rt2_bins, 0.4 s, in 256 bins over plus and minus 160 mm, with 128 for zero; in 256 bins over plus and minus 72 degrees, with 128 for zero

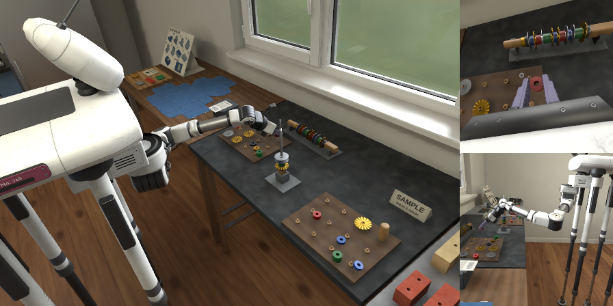R 847 201 98, 70 11 -71, 16 -99 0, 25. Base. Camera 167 -838 902, 31 75 -58, 88 -47 -13

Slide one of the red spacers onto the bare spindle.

0 95 93 187 128 128 124 207 128 128 128
